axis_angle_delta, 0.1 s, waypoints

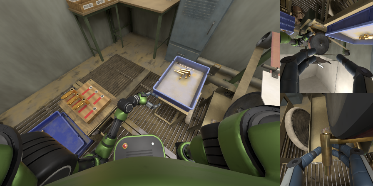R 186 -651 494, 49 -45 -75, -67 -74 1, 20, tips 0 -18 144, 12 19 146, -12 18 146. L 393 -149 694, -5 -94 -35, 100 -5 -3, 51, tips 0 35 145, 12 -34 146, -12 -33 147. Base. Head -4 58. Camera 100 -7 1284, 53 -4 -85, -7 -100 0

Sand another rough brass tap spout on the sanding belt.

right position: 0.0 0.0 0.2; rotation: -0.89 0.35 0.31 0.6; gripper: 0.6; thumb: 0.0 2.7 -1.4; index: 0.0 -2.7 -1.3; middle: 0.0 -2.4 -1.1
left position: 0.1 0.0 0.0; rotation: 0.42 0.91 0.08 0.3; gripper: 5.1; thumb: 0.0 0.0 0.0; index: 0.0 0.0 0.0; middle: 0.0 0.0 0.0
base: 0.0 0.0 0.0
head: -0.9 -0.3
